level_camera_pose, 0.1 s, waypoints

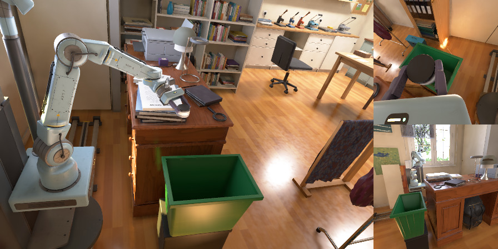R 38 496 823, 67 41 -62, -68 0 -73, 54. Base. Camera 1466, 8 56 82, 99 -15 0
R510624456567541438432500427054 B500500500

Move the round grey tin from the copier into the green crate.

R509624456567541438432500427044 B501477486
